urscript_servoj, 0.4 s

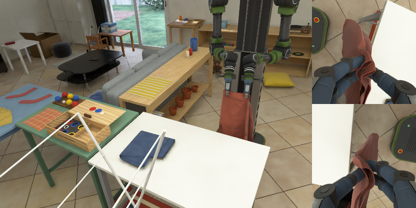R joints -35 -5 109 -18 -59 -156, 465 4 1047, 15 4 -99, -96 -24 -15, 0, tips 0 -5 145, 12 10 148, -12 11 148. L joints -24 -14 117 -33 -60 -138, 458 126 1048, 22 4 -98, 96 20 22, 0, tips 0 7 145, 12 -8 147, -12 -6 148. Torso joints 843. Base. Camera 1857 409 1852, -69 -50 -52, -54 84 -9
servoj([-0.6146, -0.0847, 1.9107, -0.3224, -1.0346, -2.7203]) # right
rq_move(255) # right
set_thumb([0.000, -0.005, 0.145]) # right
set_index([0.012, 0.010, 0.148]) # right
set_middle([-0.012, 0.011, 0.148]) # right
servoj([-0.4271, -0.2492, 2.0430, -0.5683, -1.0543, -2.4157]) # left
rq_move(255) # left
set_thumb([0.000, 0.007, 0.145]) # left
set_index([0.012, -0.008, 0.147]) # left
set_middle([-0.012, -0.006, 0.148]) # left
set_torso([0.843])
set_base([0.000, 0.000, 0.0000])

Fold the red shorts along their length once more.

servoj([-0.6100, -0.0789, 1.8794, -0.3184, -1.0174, -2.7178]) # right
set_thumb([0.000, 0.026, 0.125]) # right
set_index([0.012, -0.017, 0.133]) # right
set_middle([-0.012, -0.015, 0.134]) # right
servoj([-0.4215, -0.2430, 2.0099, -0.5677, -1.0395, -2.4071]) # left
set_thumb([0.000, -0.022, 0.126]) # left
set_index([0.012, 0.017, 0.134]) # left
set_middle([-0.012, 0.020, 0.132]) # left
